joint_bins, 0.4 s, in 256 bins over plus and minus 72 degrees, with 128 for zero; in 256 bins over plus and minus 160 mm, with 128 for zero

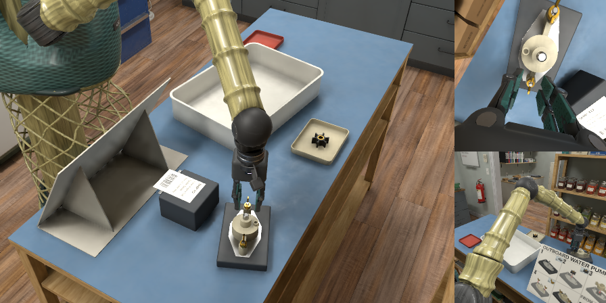R joints 123 5 -47 84 45 -57 26, 733 -650 89, 0 1 -100, -100 -3 0, 37. Torso joints 580. Base. Camera 799 -1484 989, -11 74 -67, 99 14 0

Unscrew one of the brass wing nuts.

128 128 128 128 128 128 128 77 128 128 128 128
